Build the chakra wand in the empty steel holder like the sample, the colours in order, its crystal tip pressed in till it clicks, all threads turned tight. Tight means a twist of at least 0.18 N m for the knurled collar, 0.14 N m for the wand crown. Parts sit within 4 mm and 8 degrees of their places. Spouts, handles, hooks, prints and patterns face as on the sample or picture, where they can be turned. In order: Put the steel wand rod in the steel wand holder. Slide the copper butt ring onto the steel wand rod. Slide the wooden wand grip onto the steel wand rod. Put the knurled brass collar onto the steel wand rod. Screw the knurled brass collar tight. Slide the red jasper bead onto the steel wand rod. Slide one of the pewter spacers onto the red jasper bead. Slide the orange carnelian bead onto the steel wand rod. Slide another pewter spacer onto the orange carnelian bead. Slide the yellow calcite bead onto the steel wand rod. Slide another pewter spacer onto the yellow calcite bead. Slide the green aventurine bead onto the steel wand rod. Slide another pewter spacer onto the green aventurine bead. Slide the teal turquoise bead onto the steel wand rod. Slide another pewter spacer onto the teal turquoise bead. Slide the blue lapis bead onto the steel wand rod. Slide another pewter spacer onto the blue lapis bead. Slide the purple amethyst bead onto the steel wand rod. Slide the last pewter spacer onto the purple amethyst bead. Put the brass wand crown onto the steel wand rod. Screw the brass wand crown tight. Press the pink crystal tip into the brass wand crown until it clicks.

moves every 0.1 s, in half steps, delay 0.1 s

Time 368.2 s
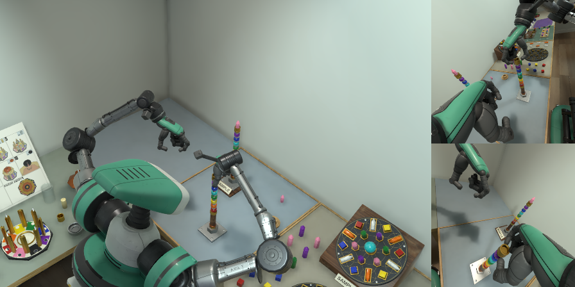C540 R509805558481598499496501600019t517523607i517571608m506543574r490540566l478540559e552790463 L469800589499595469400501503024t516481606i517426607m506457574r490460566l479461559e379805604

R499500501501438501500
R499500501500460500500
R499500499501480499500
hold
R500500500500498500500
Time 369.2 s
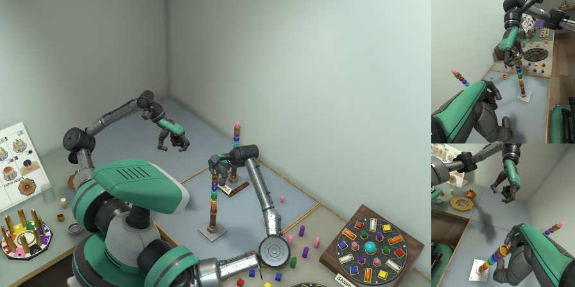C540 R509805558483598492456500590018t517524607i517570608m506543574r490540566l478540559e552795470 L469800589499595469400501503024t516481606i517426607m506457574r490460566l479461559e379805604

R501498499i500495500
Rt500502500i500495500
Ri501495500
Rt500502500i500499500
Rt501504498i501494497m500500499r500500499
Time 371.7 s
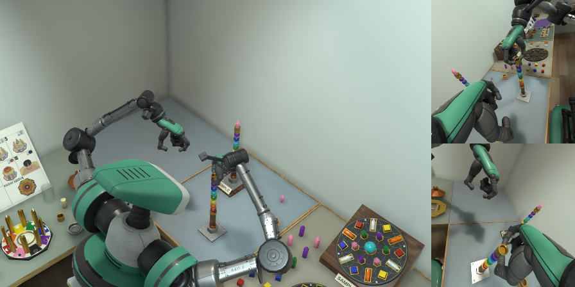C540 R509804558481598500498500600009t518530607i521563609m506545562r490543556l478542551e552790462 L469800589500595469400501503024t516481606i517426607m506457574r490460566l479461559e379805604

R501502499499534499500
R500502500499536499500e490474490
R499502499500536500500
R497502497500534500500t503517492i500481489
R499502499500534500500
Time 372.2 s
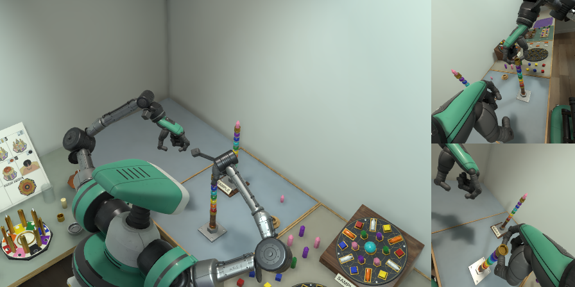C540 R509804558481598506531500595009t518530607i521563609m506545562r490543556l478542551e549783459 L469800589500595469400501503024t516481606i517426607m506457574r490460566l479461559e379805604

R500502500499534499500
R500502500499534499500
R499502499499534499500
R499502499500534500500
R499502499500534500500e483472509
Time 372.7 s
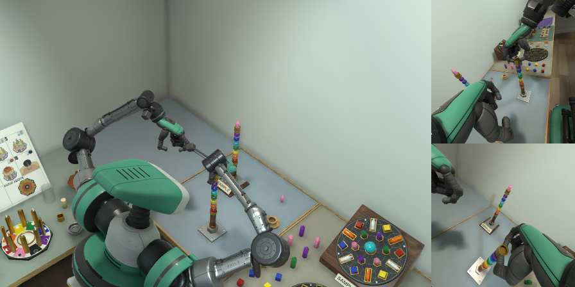C540 R509804558484598512559500581009t520529607i518563608m506545562r490543556l478542551e546778461 L469800589499595469400501503024t516481606i517426607m506457574r490460566l479461559e379805604

R499502499497532500500
R499502499499534499500
R497502500499534499500
R497502500500534500500
R500502500500532500500
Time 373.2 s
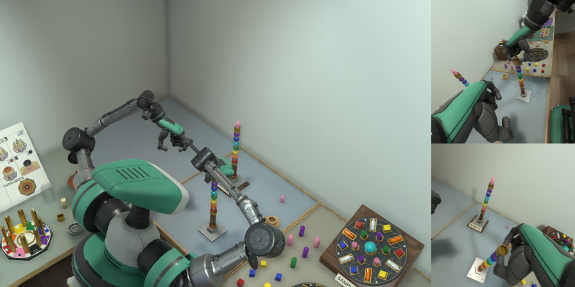C540 R509804558488598515578500562009t520529607i518563608m506545562r490543556l478542551e543773464 L469800589499595469400501503024t516481606i517426607m506457574r490460566l479461559e378805604

R500502500500520500500
hold
hold
R499502499497500500500
hold
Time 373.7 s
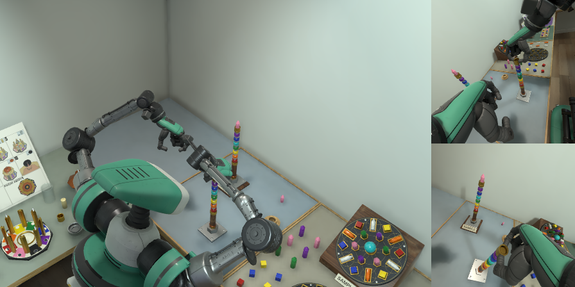C540 R509804558490598517585500552009t520529607i518563608m506545562r490543556l478542551e540770466 L469800589499595469400501503024t516481606i517426607m506457574r490460566l479461559e378805604

hold
Rt500517491i504482489
Rt500513494i503486492
Rt500505498i501495498
Rt500499500i501500500
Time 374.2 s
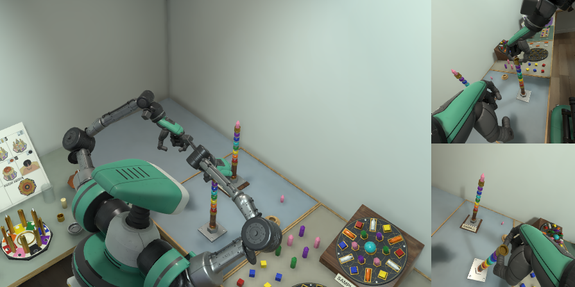C540 R509804558490598516586500552010t520529607i519563608m506545562r490543556l478542551e540770467 L469800589499595469400501503024t516481606i517426607m506457574r490460566l479461559e378805604

Rt500498500i499501500
Rt500497501i500502500
Rt500497501i500503500
Rt499494501i499507500m500499502r500499501l500499501
Rt498496499i499506499m500499506r500500503
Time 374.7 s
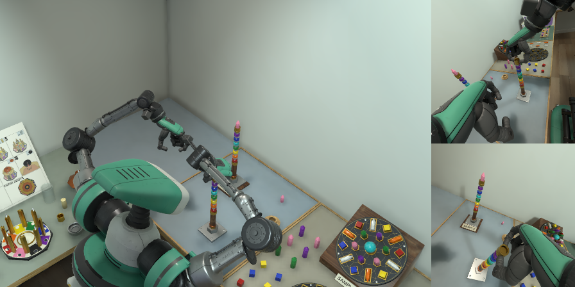C540 R509805558490598516585501552016t520525608i518567608m506545563r490543556l478542551e540770467 L469800589499595469400501503024t516481606i517426607m506457574r490460566l479461559e378805604

Rr500499505l500499504
Rt498500499m500500506r500497505l501498506
Rm500500506r500498506
Ri500499500r500500503l500500503
Rm500500503r500501503l500500502
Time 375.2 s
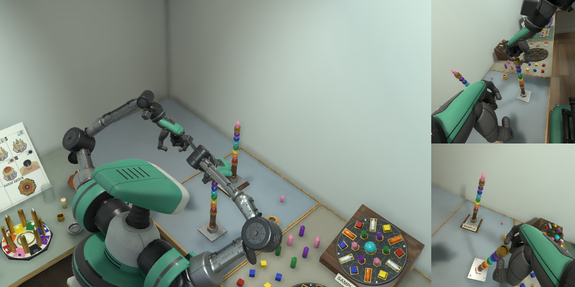C540 R509805558490598516585501552020t517523607i517571608m506544572r490541563l478540557e540770467 L469800589499595469400501503024t516481606i517426607m506457574r490460566l479461559e378805604

Rm500500502r500500502
Rl501499502
hold
Rr500499501
R500498500500498500500
R500498500500486500500
R500500500500472500500e514516480
R501500501501450501500
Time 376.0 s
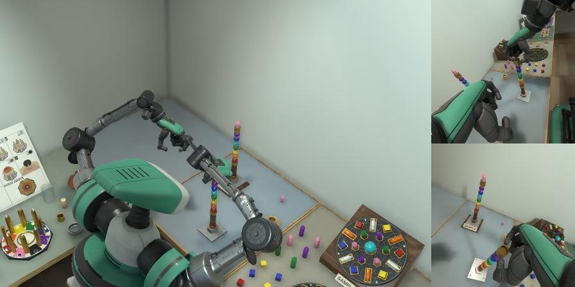C540 R509804558489598515582500558019t517523607i517570607m506544574r490540566l479539560e542772465 L469800589500595469400501503024t516481606i517426607m506457574r490460566l479461559e378805604

R501500501501432501500
R501500501501418501500e536554471
R501500501501412501500
R501498501501408501500
R500500503501408501500
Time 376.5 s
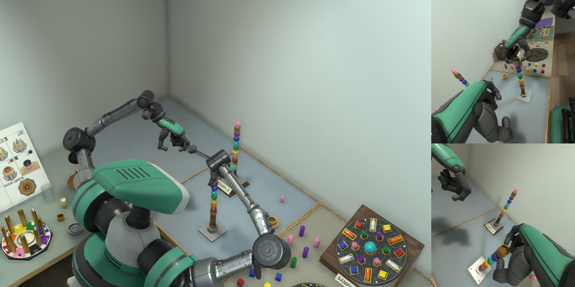C540 R509804558481598505528501596019t517523607i517570607m506544574r490540566l479539560e550785460 L469800589500595469400501503024t516481606i517426607m506457574r490460566l479461559e378805604

R501500504503412500500e513540530
R500500503503420500500
R499500501500440500500
R497498500500460500500
R499498499500478500500
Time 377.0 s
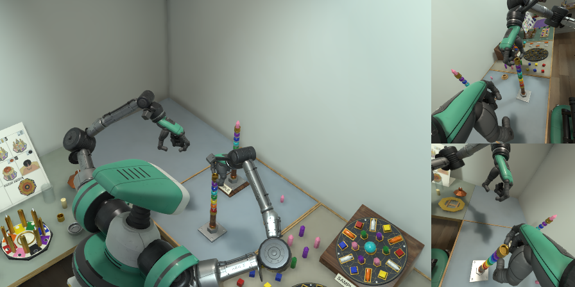C540 R509805558482598492462500593019t517523607i517570607m506544574r490540566l479539560e552793469 L469800589499595469400501503024t516481606i517426607m506457574r490460566l479461559e379805604

hold
hold
R500500500
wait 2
Rt500505500i500495500
hold
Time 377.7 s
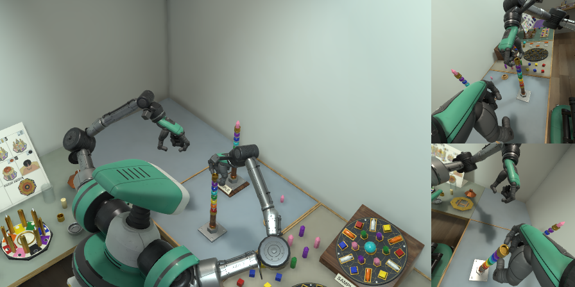C540 R509805558483598491457500590018t517524607i517569608m506544574r490540566l479539560e552794469 L469800589499595469400501503024t516481606i517426607m506457574r490460566l479461559e379805604

Ri500495500
R500498497t500503500i500495500
Ri500495500
Ri500499500
Rt500504497i501495497m500500499r500500499l500500499
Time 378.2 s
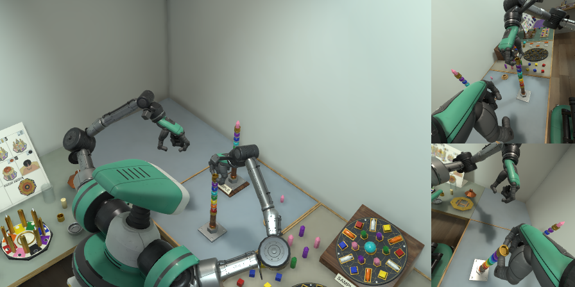C540 R509804558483598491457500590010t517528607i518564608m506544574r490540566l479539559e552794469 L469800589499595469400501503024t516481606i517426607m506457574r490460566l479461559e379805604

Rt501511494i502489493m500500497r500500497l500500497
Rt502516492i504484490l501500497
Rt502515493i503484491m500500497r500500497
Rt502517493i502482491m500500497r500500497l501501497
Ri498482490m500500497
Rt502517492m500500497r500500497
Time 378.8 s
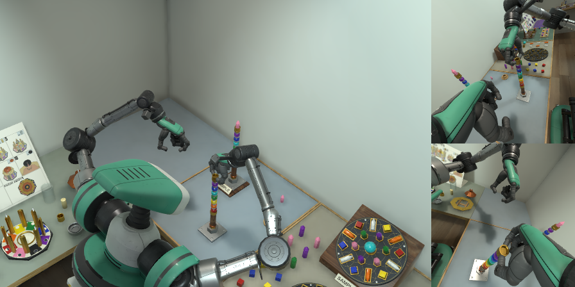C540 R509804558482598491457500590009t518529607i518563608m506544569r490540561l479540555e552794469 L469800589500595469400501503024t516481606i517426607m506457574r490460566l479461559e379805604

Rm500500497r500500497l500500498
R500502500
Rt501517491m500500497r500501497l500500498
hold
Rm500500497l500501499
R500502500500508500500
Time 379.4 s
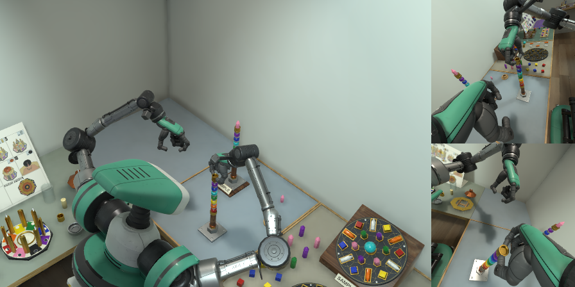C540 R509804558482598491457500590009t518529607i518563608m506544564r490541557l479540552e552794469 L469800589499595469400501503024t516481606i517426607m506457574r490460566l479461559e379805604

R500502500500520500500m500501498r499501499l500501499
R500502497500530500500
R500502497500534500500
R501502499500534500500r500502499l500501500e497482475
R500502500499534499500
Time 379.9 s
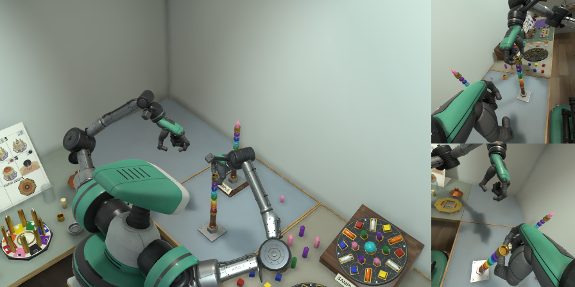C540 R509804558481598496480500598010t518529607i518563608m506545562r490542556l478541551e552791464 L469800589499595469400501503024t516481606i517426607m506457574r490460566l479461559e379805604

R499502499499534499500
R499502499500534500500
R500502497500534500500
R501502499499534499500
R500502497499534499500
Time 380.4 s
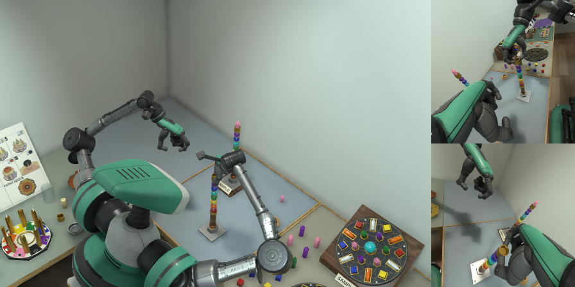C540 R509804558481598502510500599010t518529607i518563608m506545562r490543556l478542551e551787461 L469800589499595469400501503024t516481606i517426607m506457574r490460566l479461559e379805604

R499502499500534500500
R499502499500534500500e489474492
R500502500499534499500
R499502499499534499500
R499502499499534499500
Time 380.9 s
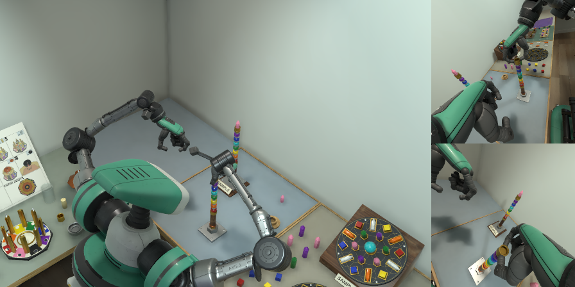C540 R509804558482598508540500592010t518529607i518563608m506545562r490543556l478542551e548781459 L469800589499595469400501503024t516481606i517426607m506457574r490460566l479461559e378805604

R499502499499534499500
R499502499499534499500
R499502499500534500500
R499502499500534500500
R499502499499534501500
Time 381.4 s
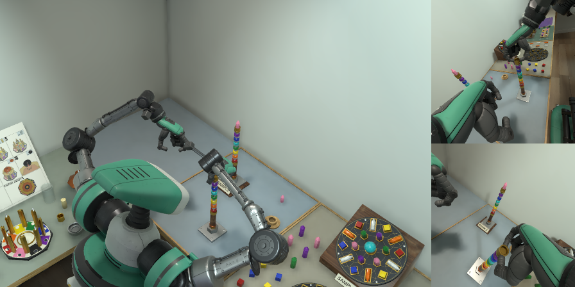C540 R509804558485598513566500576010t518529607i518563608m506545562r490543556l478542551e545776462 L469800589499595469400501503024t516481606i517426607m506457574r490460566l479461559e379805604

R499502499497534500500e480472514
R500502500499534499500
R499502499499534499500
R499502499499526499500
R499502499500514500500
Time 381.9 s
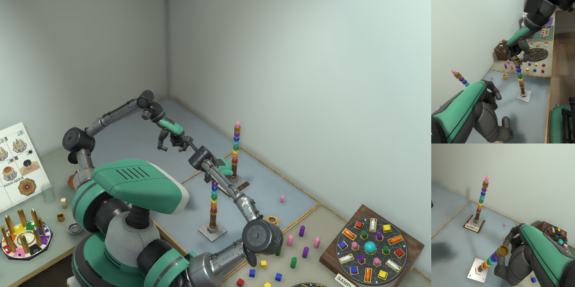C540 R509804558490598516584500554010t518529607i518563608m506545562r490543556l478542551e540770466 L469800589499595469400501503024t516481606i517426607m506457574r490460566l479461559e378805604

R500502500
hold
hold
hold
Rt500509496i501490495
Rt499500500i500499500
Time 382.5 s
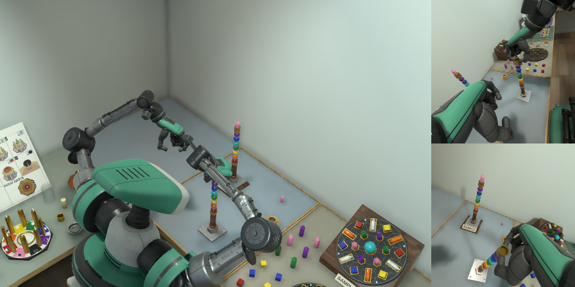C540 R509804558490598517585500552010t518529607i518563608m506545562r490543556l478542551e540770466 L469800589500595469400501503024t516481606i517426607m506457574r490460566l479461559e378805604

Rt500499500i500501500
Rt500498500i500502500
Rt500497500i500502500
Rt500497500i500503500
Rt499494500i499506500m500499504r500499504l501498502
Rt499497500m500499506l500499503
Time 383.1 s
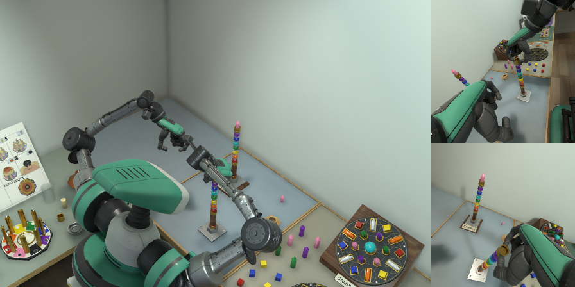C540 R509805558490598517585500552014t518526607i518566608m506545562r490543556l478542551e540770466 L469800589499595469400501503024t516481606i517426607m506457574r490460566l479461559e378805604

Rm500500507r500498507l501498505
Rm500500506l500499504
Ri500500499m500500506r500500503
Rr500500502l500500502
Rr500500502
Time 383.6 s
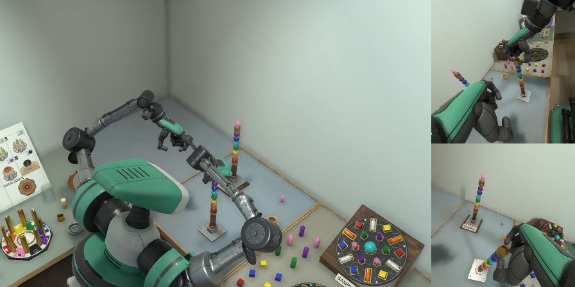C540 R509805558490598517585500552019t517523607i517571608m506544572r490541563l478540557e540770466 L469800589499595469400501503024t516481606i517426607m506457574r490460566l479461559e378805604

Rr500499503l500500502
Rr500500502
Rr500500501l501500501
hold
R500500500499492501500
R500500500500480500500l500499501
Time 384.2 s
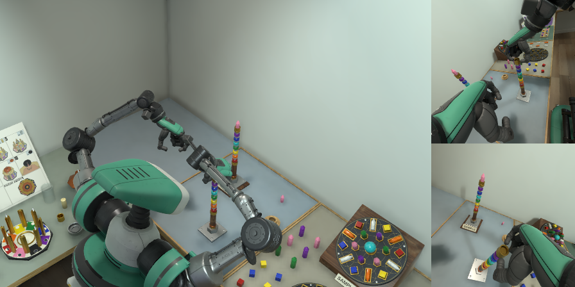C540 R509805558489598516584500554019t517523607i517571607m506544574r490541566l479540559e540770466 L469800589500595469400501503024t516481606i517426607m506457574r490460566l479461559e378805604

R500500500500462500500
R500500500500440500500e528536471
R501500501500424500500
R501498501501414501500
R501498501501410501500
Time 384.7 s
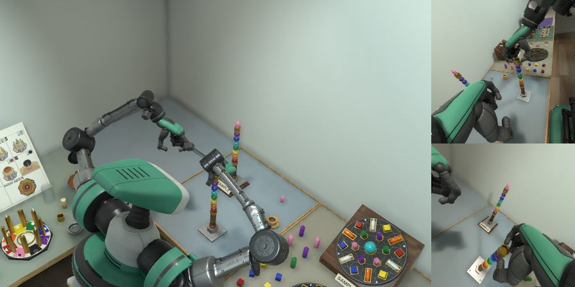C540 R509805558483598508544501590019t517523607i517571607m506544574r490541566l478539560e548780460 L469800589500595469400501503024t516481606i517426607m506457574r490460566l479461559e378805604

R500500503501408501500e524552504
R500500503501410501500
R500498503501414501500
R500500503501428501500
R499500501501448501500
